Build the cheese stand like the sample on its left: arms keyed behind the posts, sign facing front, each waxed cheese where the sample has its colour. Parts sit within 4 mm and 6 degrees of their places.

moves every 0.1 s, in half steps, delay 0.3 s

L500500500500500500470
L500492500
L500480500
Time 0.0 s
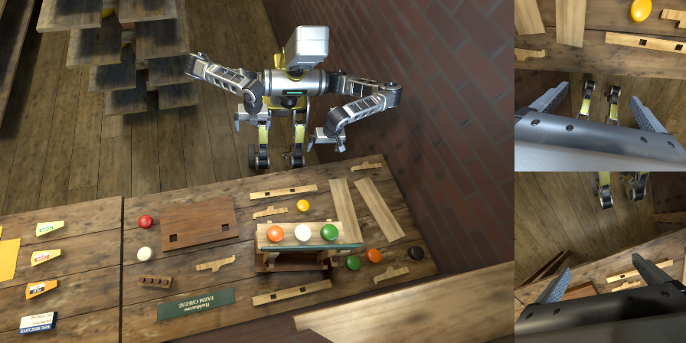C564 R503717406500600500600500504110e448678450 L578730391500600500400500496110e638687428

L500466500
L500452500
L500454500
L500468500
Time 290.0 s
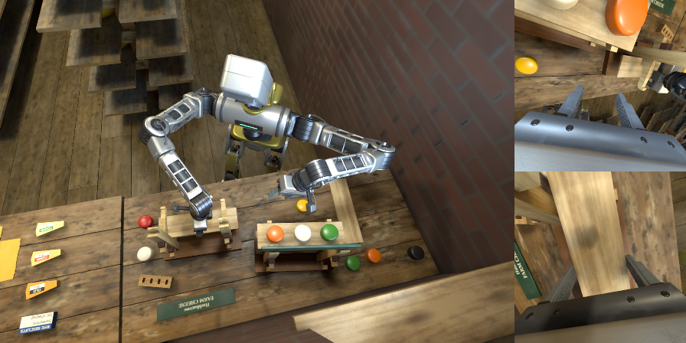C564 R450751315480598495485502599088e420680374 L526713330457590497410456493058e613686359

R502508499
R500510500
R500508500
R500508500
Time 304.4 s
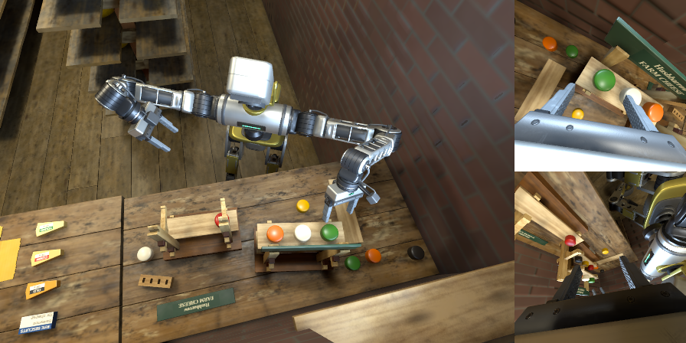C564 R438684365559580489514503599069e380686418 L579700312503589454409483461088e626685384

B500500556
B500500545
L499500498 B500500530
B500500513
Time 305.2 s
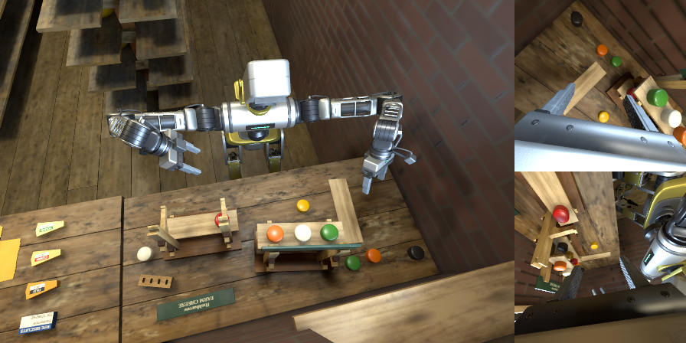C564 R458684349560580506487503599069e387686386 L609700336515589456423482438088e634685415

L511508491499500498500
L524520482498498494500
L545544467497494490500
L562564456495492487500
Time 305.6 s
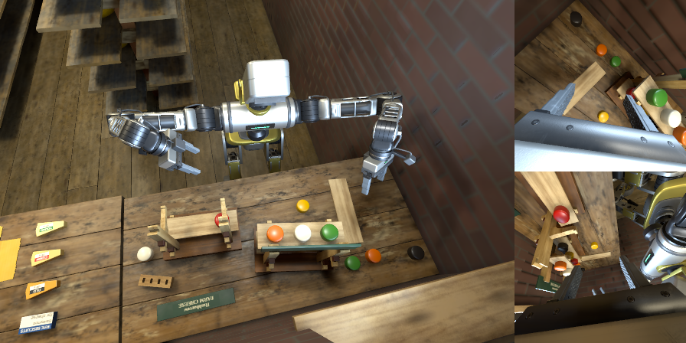C564 R458684349560580505487503599069e387686387 L608700336515589456423483438088e634685414

L576578448492490483500
L582584446492488481500
L585588446491486479500
L587590445490484477500e502516486
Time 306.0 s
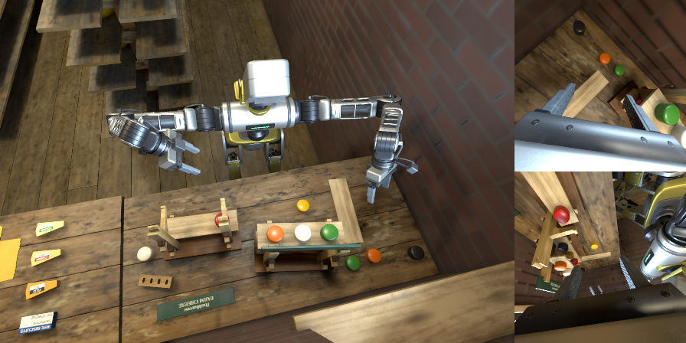C564 R458684349560580505487503599069e387686387 L619711328524586454425487435088e635690414

L586590448489484476500
L585588449489486476500
L584590452490486477500
L585590453488488479500
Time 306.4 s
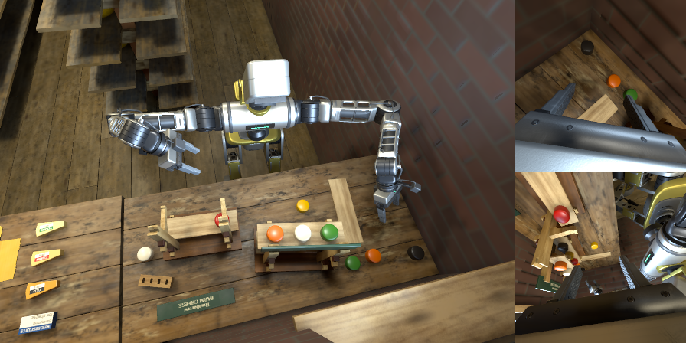C564 R458684349560580505487503599069e387686387 L639732315544576453431495427088e635694410

L584590455490490480500
L579586458490490485500
L567574465491492489500
L553560474495496494500
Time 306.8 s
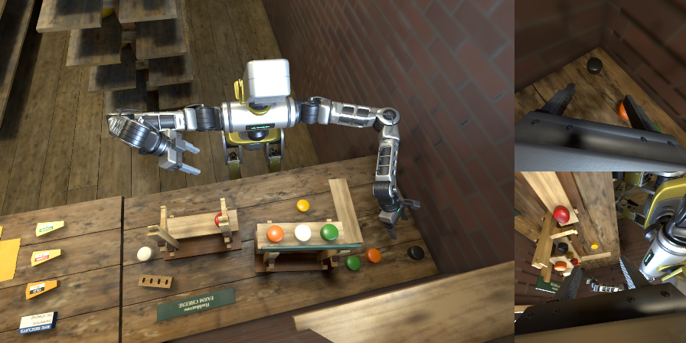C564 R458684349560580505487503599069e387686387 L655749306558566452437499422088e634699401

L535540480
L520522487499500498500
L509508493
hold
